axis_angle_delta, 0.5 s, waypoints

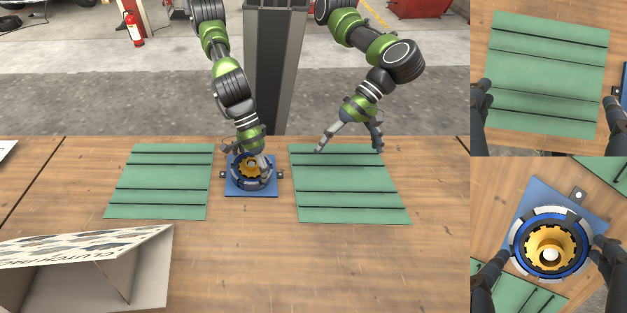R 500 8 63, 1 2 -100, -71 -71 -2, 114, tips 0 -64 146, 12 69 146, -12 65 147. L 428 273 106, 33 7 -94, 23 -97 1, 126, tips 0 84 140, 12 -83 141, -12 -83 141. Base. Camera 885 67 588, -60 -16 -78, -21 98 -4

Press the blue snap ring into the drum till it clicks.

right position: -0.3 0.3 0.2; rotation: -0.34 0.15 -0.93 5.8; gripper: 9.3; thumb: 0.0 1.2 0.0; index: 0.0 -0.1 0.1; middle: 0.0 -1.3 0.0
left position: 0.0 0.0 0.0; thumb: 0.0 0.0 0.0; index: 0.0 0.0 -0.1; middle: 0.0 -0.1 0.0
base: 0.0 0.0 0.0
